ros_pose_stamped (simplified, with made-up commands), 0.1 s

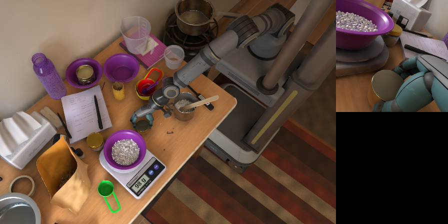R 216 604 28, -25 29 -92, 76 65 0, 40, tips 13 12 105, 18 66 105, 4 65 105. Camera -147 922 1121, 27 -36 -89, -75 -66 4
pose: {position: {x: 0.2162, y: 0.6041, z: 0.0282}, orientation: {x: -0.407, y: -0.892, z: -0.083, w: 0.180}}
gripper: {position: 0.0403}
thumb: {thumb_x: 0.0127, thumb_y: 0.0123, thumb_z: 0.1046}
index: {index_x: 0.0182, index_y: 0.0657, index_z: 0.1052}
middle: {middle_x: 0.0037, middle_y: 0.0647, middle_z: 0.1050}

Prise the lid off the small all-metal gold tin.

pose: {position: {x: 0.1972, y: 0.6024, z: 0.0419}, orientation: {x: -0.356, y: -0.913, z: -0.072, w: 0.184}}
gripper: {position: 0.0255}
thumb: {thumb_x: 0.0166, thumb_y: 0.0529, thumb_z: 0.0895}
index: {index_x: 0.0164, index_y: 0.0368, index_z: 0.0962}
middle: {middle_x: 0.0042, middle_y: 0.0488, middle_z: 0.1000}
